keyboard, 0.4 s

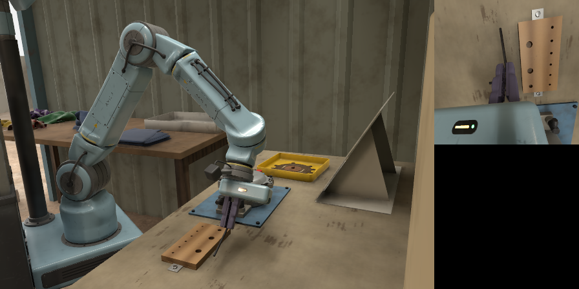R 6 332 660, -26 86 -43, -91 -8 40, 3. Base. Camera 405, -1 24 97, 100 4 0

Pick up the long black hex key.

> a47 r30 w21 i35 e6 l6 x3
